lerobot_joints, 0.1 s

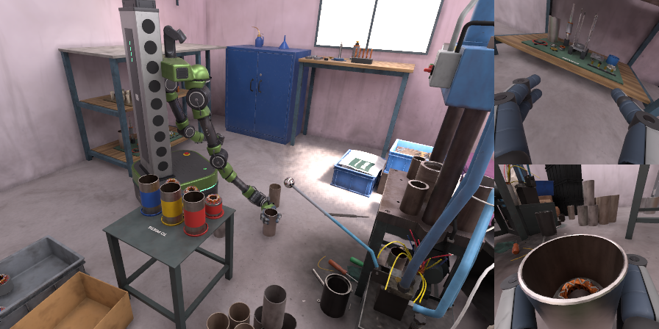R joints 39 11 36 -125 -55 -124, 283 -660 115, -52 -85 -7, -85 52 0, 35, tips 0 -31 143, 12 21 143, -12 22 143. L joints 7 14 57 -90 -82 -144, 433 488 211, -60 77 -22, 75 63 19, 106, tips 0 62 145, 12 -61 147, -12 -61 146. Torso joints 10. Base. Camera -632 -1593 1119, 55 71 -45, 80 -60 4
{"right_j1.pos": 39.3, "right_j2.pos": 11.0, "right_j3.pos": 36.3, "right_j4.pos": -124.7, "right_j5.pos": -54.6, "right_j6.pos": -124.4, "right_grip.pos": 28, "right_thumb_x.pos": 0.0, "right_thumb_y.pos": -30.7, "right_thumb_z.pos": 143.0, "right_index_x.pos": 11.5, "right_index_y.pos": 21.2, "right_index_z.pos": 142.8, "right_middle_x.pos": -11.5, "right_middle_y.pos": 22.3, "right_middle_z.pos": 143.5, "left_j1.pos": 6.6, "left_j2.pos": 13.8, "left_j3.pos": 56.6, "left_j4.pos": -90.4, "left_j5.pos": -81.5, "left_j6.pos": -143.7, "left_grip.pos": 84, "left_thumb_x.pos": 0.0, "left_thumb_y.pos": 62.0, "left_thumb_z.pos": 145.3, "left_index_x.pos": 11.5, "left_index_y.pos": -60.8, "left_index_z.pos": 146.7, "left_middle_x.pos": -11.5, "left_middle_y.pos": -60.5, "left_middle_z.pos": 146.2, "t1.pos": 10.0, "forward.pos": 0.0, "left.pos": 0.0, "turn_left.pos": 0.0}

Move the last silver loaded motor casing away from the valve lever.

{"right_j1.pos": 39.1, "right_j2.pos": 10.5, "right_j3.pos": 37.5, "right_j4.pos": -123.5, "right_j5.pos": -53.7, "right_j6.pos": -125.1, "right_grip.pos": 34, "right_thumb_x.pos": 0.0, "right_thumb_y.pos": -38.3, "right_thumb_z.pos": 144.0, "right_index_x.pos": 11.5, "right_index_y.pos": 31.7, "right_index_z.pos": 144.3, "right_middle_x.pos": -11.5, "right_middle_y.pos": 32.3, "right_middle_z.pos": 144.5, "left_j1.pos": 6.6, "left_j2.pos": 13.8, "left_j3.pos": 56.6, "left_j4.pos": -90.5, "left_j5.pos": -81.5, "left_j6.pos": -143.7, "left_grip.pos": 84, "left_thumb_x.pos": 0.0, "left_thumb_y.pos": 61.7, "left_thumb_z.pos": 145.3, "left_index_x.pos": 11.5, "left_index_y.pos": -60.8, "left_index_z.pos": 146.5, "left_middle_x.pos": -11.5, "left_middle_y.pos": -60.4, "left_middle_z.pos": 146.1, "t1.pos": 10.0, "forward.pos": 0.1, "left.pos": 0.0, "turn_left.pos": 0.0}
